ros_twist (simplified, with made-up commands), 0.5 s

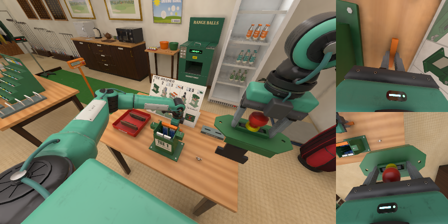R 420 -87 394, 0 0 -100, 1 -100 0, 80. L 620 208 18, 0 0 -100, 100 0 0, 15. Base. Head 26 42. Camera 131 37 639, 67 32 -67, 44 -90 0

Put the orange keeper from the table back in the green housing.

right_twist: {linear: {x: 0.000, y: 0.000, z: 0.000}, angular: {x: 0.00, y: 0.00, z: 0.00}}
right_gripper: {position: 0.070}
left_twist: {linear: {x: 0.000, y: 0.000, z: 0.109}, angular: {x: 0.00, y: 0.00, z: 0.00}}
left_gripper: {position: 0.000}
cmd_vel: {linear: {x: 0.000, y: 0.000}, angular: {z: 0.000}}
head: {pan: 0.00, tilt: 0.00}
